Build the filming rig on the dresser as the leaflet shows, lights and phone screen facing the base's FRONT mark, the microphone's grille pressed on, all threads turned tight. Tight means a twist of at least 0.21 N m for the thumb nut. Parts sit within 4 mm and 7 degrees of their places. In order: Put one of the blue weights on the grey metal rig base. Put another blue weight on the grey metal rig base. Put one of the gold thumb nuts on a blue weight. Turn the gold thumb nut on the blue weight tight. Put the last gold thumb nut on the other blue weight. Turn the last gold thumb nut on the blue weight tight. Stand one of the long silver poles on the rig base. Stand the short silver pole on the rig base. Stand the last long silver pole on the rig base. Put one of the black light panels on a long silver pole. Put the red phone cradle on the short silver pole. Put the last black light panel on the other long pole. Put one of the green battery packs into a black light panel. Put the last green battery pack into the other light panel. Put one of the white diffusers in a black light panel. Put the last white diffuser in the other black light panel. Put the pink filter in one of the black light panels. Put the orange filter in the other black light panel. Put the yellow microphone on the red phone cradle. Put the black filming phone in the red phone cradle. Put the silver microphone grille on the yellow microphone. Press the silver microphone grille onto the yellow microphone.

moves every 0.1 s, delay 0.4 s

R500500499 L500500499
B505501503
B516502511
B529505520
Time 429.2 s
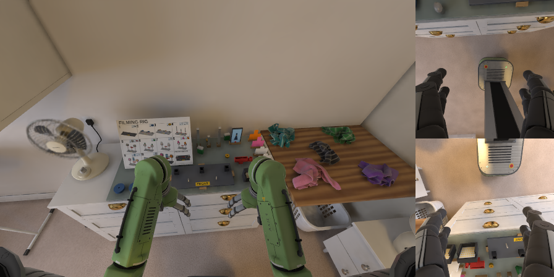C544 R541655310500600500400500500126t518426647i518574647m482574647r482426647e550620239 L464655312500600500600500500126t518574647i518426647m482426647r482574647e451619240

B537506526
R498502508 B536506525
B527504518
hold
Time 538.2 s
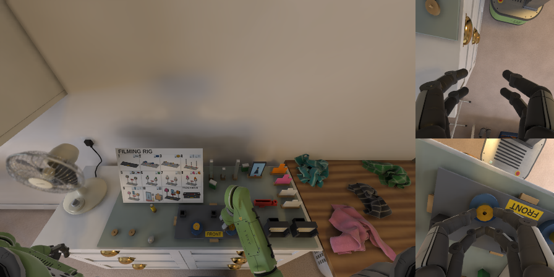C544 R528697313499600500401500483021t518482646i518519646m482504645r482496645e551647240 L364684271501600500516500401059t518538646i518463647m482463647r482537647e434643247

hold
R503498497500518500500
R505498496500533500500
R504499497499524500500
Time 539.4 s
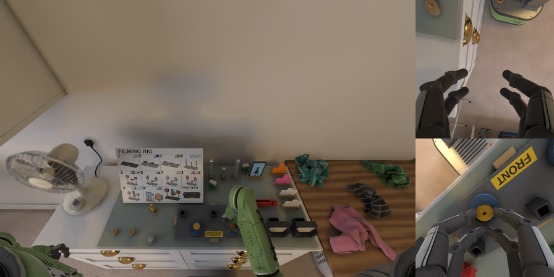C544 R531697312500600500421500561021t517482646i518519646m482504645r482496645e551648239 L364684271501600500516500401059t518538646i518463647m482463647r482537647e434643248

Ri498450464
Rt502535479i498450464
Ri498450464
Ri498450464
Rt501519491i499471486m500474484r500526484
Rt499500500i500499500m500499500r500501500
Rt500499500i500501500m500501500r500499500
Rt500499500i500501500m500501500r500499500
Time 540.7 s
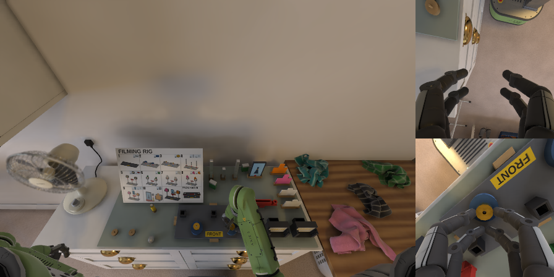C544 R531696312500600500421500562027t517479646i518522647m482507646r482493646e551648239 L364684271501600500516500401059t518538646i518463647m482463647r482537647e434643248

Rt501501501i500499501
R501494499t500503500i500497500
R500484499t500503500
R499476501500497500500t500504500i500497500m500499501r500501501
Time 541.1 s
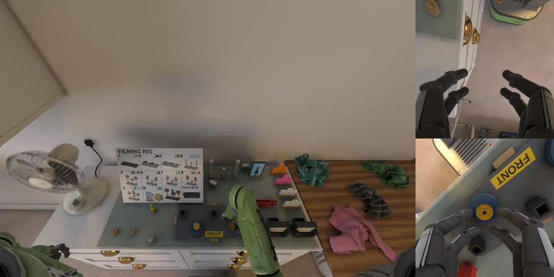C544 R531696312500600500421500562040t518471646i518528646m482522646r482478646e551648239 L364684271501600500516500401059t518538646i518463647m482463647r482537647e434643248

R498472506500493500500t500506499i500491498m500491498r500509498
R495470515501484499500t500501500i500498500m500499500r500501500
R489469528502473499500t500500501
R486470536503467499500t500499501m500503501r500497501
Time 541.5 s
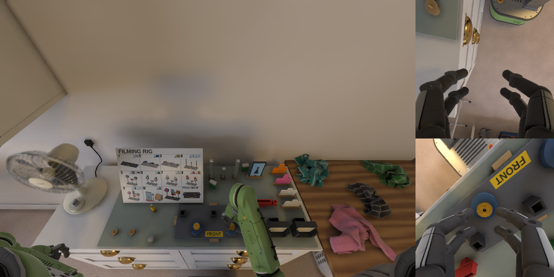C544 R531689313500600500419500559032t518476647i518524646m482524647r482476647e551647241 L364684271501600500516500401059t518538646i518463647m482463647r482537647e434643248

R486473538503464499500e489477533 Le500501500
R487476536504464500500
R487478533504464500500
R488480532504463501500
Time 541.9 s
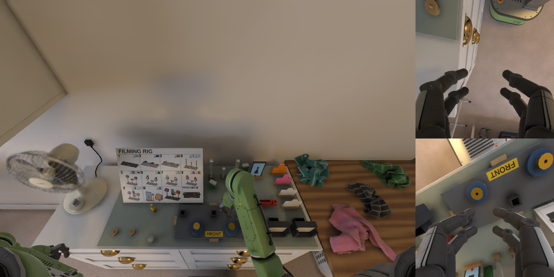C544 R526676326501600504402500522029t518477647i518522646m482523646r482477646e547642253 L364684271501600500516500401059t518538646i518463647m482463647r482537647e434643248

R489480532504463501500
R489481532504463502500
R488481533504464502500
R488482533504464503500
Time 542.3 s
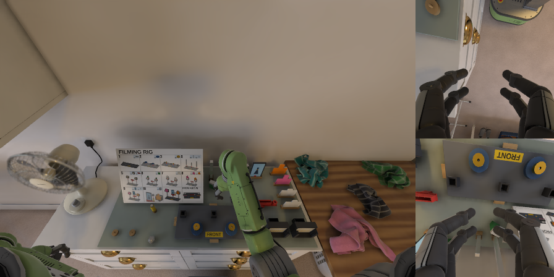C544 R520668341497600508406500467030t518477647i518523646m482523646r482477647e543634266 L364685271501600500516500401059t518538646i518463647m482463647r482537647e434644248

R488482534503463503500
R487482536502463503500
R486481539502464504500
R486484537502467504500
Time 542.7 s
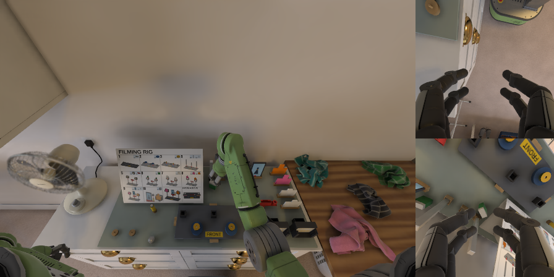C544 R515661354490599509432500427030t518477647i518523646m482523646r482477647e540626279 L364685271501600500516500401059t518538646i518463647m482463647r482537647e434644247

R487491532502473503500
R490500522502481502500
R494510510501490502500
R497512501501496501500
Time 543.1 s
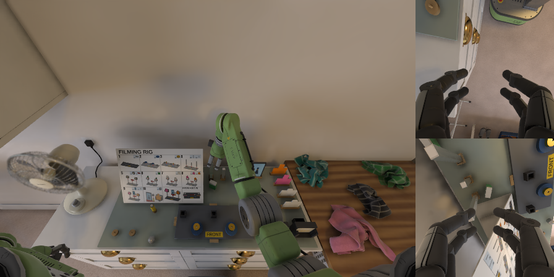C544 R508653371482598503480499402030t518477647i518523646m482523646r482477647e537613297 L364685271501600500516500401059t518538646i518463647m482463647r482537647e434644247

R500507498
hold
hold
hold
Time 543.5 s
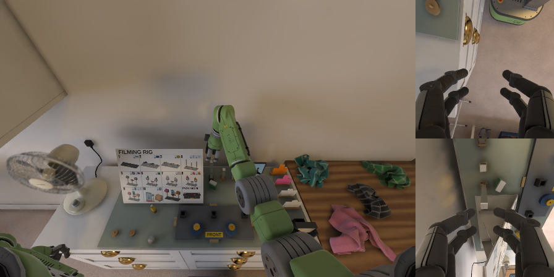C544 R505656377480598500499499400030t518477647i518523646m482523646r482477647e536609303 L364685270501600500516500401059t518538646i518463647m482463647r482537647e434644247

hold
hold
R501500499
hold
hold
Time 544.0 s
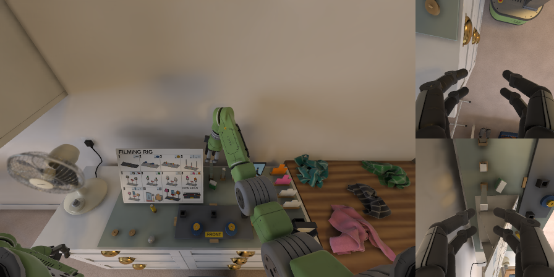C544 R504657377480598500499500400030t518477647i518523646m482523646r482477647e535610303 L364685270501600500516500401059t518538646i518463647m482463647r482537647e434644247

R499511499500499501500
R497522499
R496524499
R496519499t500504499i500498500m500498500r500503500
R498511498t500510499i500492500m500492500r500508500
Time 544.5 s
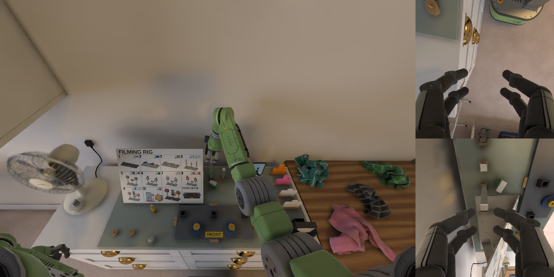C544 R504659377479598500499500400030t518477647i518523646m482523646r482477647e535611303 L364685270501600500516500401059t518538646i518463647m482463647r482537647e434644247

Rt500512500i500489500m500488500r500512500
Rt500502499i500496499m500496499r500504499
Rt500509497i500486495m500486495r500514495
Rt500517492i500476488m500477489r500523488
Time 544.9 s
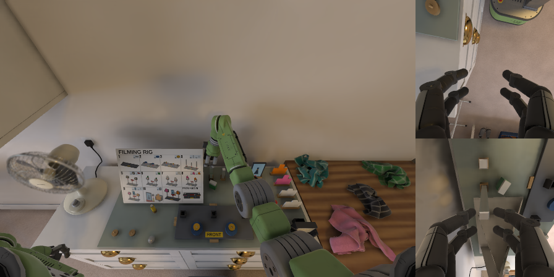C544 R502668377479598500500500400023t518481646i518520646m482521646r482480647e535614302 L364685270501600500516500401059t518538646i518463647m482463647r482537647e434644247

Rt500522489i500471484m500472485r500528484
Rm500480488r500520488
R501497499t500521489i500470484m500479488r500521488
R501487499
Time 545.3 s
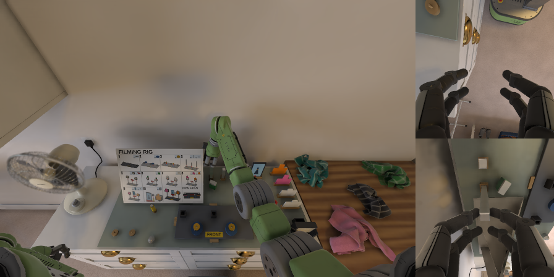C544 R502668377479598500500500400010t518488646i518514646m482506643r482495643e535614302 L364685270501600500516500401059t518538646i518463647m482463647r482537647e434644247

R502477498
R502472498
R501471498
R501468498
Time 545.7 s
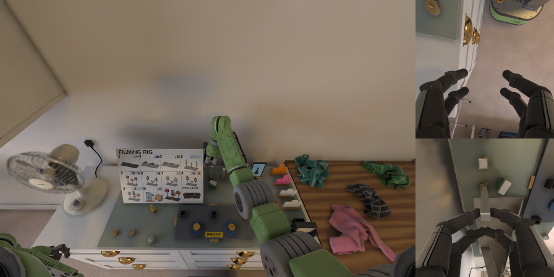C544 R502666377479598500500500400010t518488645i518514645m482505642r482495642e535613302 L364685270501600500516500401059t518538646i518463647m482463647r482537647e434644247

R501466499
R501462499
R501457498
R500453495500500499500
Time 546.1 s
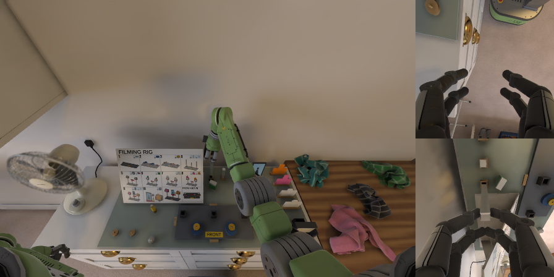C544 R502653377479598500500500400010t518488645i518514645m482505642r482495642e535609303 L364685270501600500516500401059t518538646i518463647m482463647r482537647e434644247

R498452489
R495463478500500499500
R491480467500500498500
R485499457499500497500
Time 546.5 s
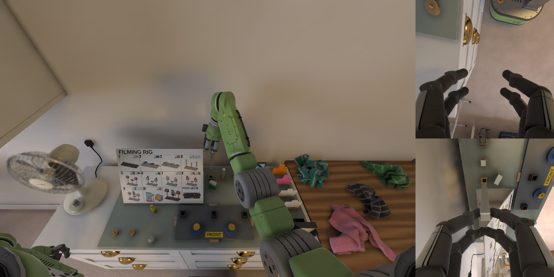C544 R502635376479598501500500400010t518488645i518514645m482505642r482495642e534599305 L364685270501600500516500401059t518538646i518463647m482463647r482537647e434644247

R481513451499500497500
R479522450499500497500
R477526452
R474528454499500501500
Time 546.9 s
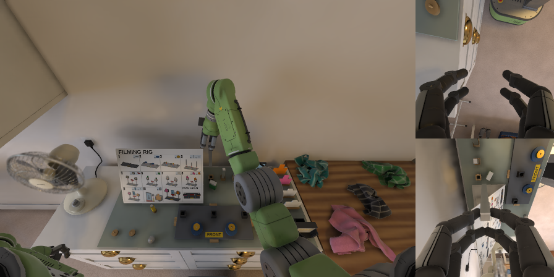C544 R498625363482598501499501400010t518488645i518514645m482505642r482495642e532595296 L364685270501600500516500401059t518538646i518463647m482463647r482537647e434644247

R471528456499500502500
R468527458499500503500
R466526461499500503500
R467524468
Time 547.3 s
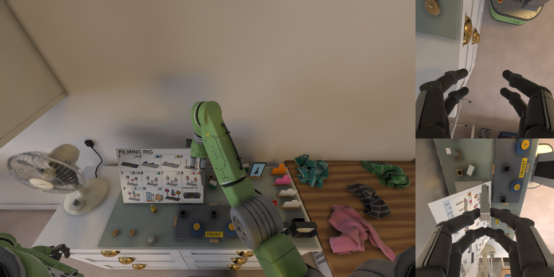C544 R487636343483599501499501400010t518488645i518514645m482505642r482495642e530607281 L364685271501600500516500401059t518538646i518463647m482463647r482537647e434644247

R471523476499500501500
R482522487
R494521495
R500512499
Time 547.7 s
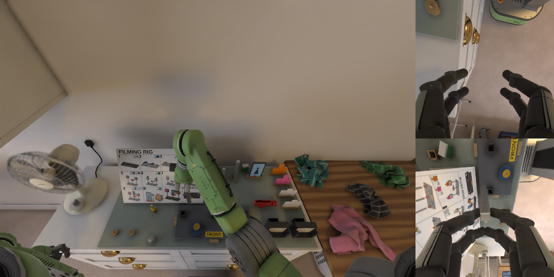C544 R472647327481598501499501400010t518488645i518514645m482505642r482495642e527620272 L364685271501600500516500401059t518538646i518463647m482463647r482537647e434644248

hold
hold
R501499498
R501500498
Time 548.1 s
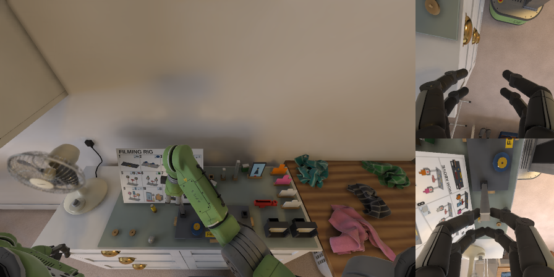C544 R467656324480598500499500400010t518488645i518514645m482505642r482495642e526626270 L364685271501600500516500401059t518538646i518463647m482463647r482537647e434644247

R501504500500499501500
R501508501
R501510500
R501511499
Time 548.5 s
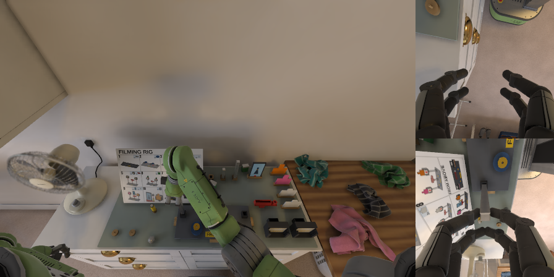C544 R467656324480598500499500400010t518488645i518514645m482505642r482495642e526626270 L364685271501600500516500401059t518538646i518463647m482463647r482537647e434644248

R501514499
R501516499
R501510499
hold
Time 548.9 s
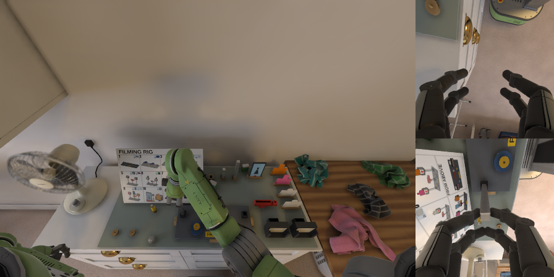C544 R467660324479598500500500400010t518488645i518514645m482505642r482495642e526629270 L364685271501600500516500401059t518538646i518463647m482463647r482537647e434644247

hold
Rt500516493i500477490m500484492r500516492
R501500499t500506498i500492497m500494498r500506498
Rt500499500i500501500m500501500r500499500
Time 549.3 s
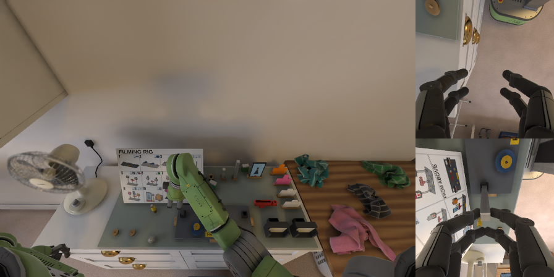C544 R467665324479598500499500400011t518487646i518515646m482506643r482494643e527631269 L364685271501600500516500401059t518538646i518463647m482463647r482537647e434644248

Rt500499500i500501500
Rt500498500i500501500m500501500r500499500
Rt500498500i500502500m500502500r500498500
Rt500494500i500506500m500507501r500493501
Rt500492500i500507500m500511502r500489502
Rt500494500i500505500m500512502r500488502
Rm500509502r500491502
R502497499i500500501
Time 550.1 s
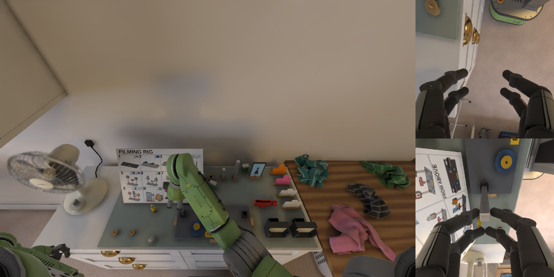C544 R467665324479598500500500400018t518484646i518518646m482509643r482491643e527631269 L364685271501600500516500401059t518538646i518463647m482463647r482537647e434644247

R504488499m500503501r500497501
R506479499
R509472500
R513471503500500499500
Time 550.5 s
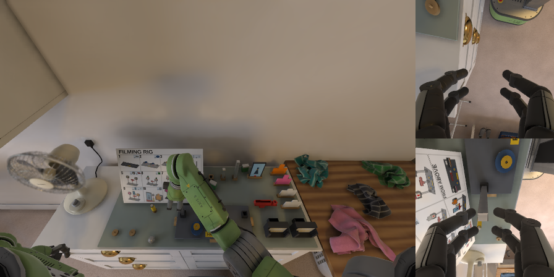C544 R467665324479598500499500400029t518478646i518523646m482521646r482479646e527631269 L364685271501600500516500401059t518538646i518463647m482463647r482537647e434644247

R524478513500500498500e506477506 Le499501500
R536488523499500498500e511476507 Le499502500
R543498531500500497500e512483511 Le499502500
R545506536500500496500
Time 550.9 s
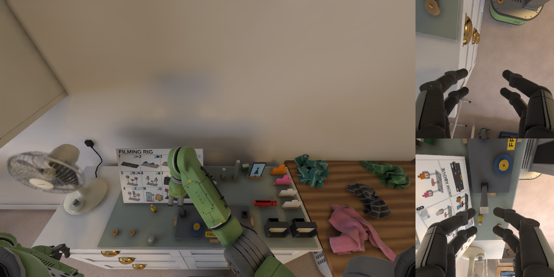C544 R472653326479598500500500400029t518478646i518522647m482522646r482478646e527626270 L364685271501600500516500401059t518538646i518463647m482463647r482537647e434644248

R544511540500500495500
R542513541501500495500
R540514542501500494500
R539515543501500494500
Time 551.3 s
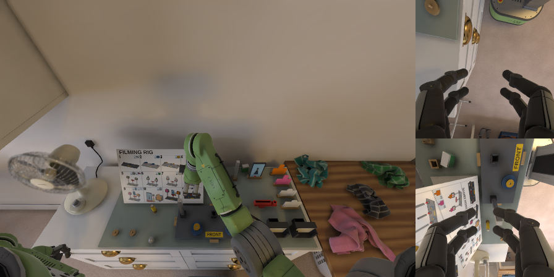C544 R488653338483599499499499400029t518478646i518522647m482522646r482478646e533619275 L364686271500600500516500401059t518538646i518463647m482463647r482537647e434645248

R537516545501500494500
R534517545502500494500
R528521541502500495500
R521525535502501496500
